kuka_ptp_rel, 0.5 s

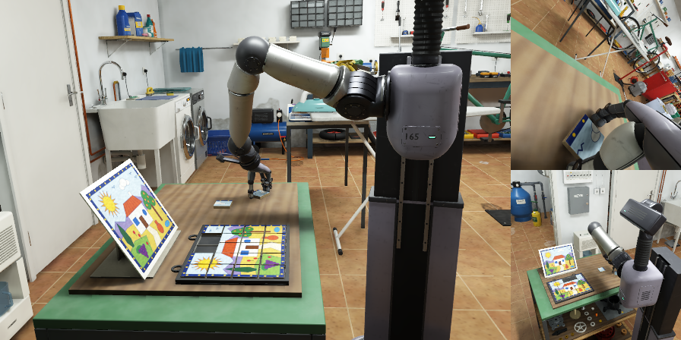R joints 138 51 -74 114 -8 -27 125, -35 -470 825, 0 0 -100, -94 34 0, 63, tips 13 2 105, 20 77 106, 6 77 105, -8 34 55. Torso joints 771. Base. Camera 1198 -40 1266, -91 -32 -27, -33 94 -4

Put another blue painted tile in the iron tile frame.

PTP_REL {A1 -0.01, A2 0.03, A3 0.01, A4 -0.05, A5 0.01, A6 -0.03, A7 -0.02}
GRIP(43.7)
SET_thumb({thumb_x 0.0, thumb_y 6.9, thumb_z 0.0})
SET_index({index_x 0.0, index_y -6.5, index_z 0.0})
SET_middle({middle_x -0.4, middle_y -7.5, middle_z 0.0})
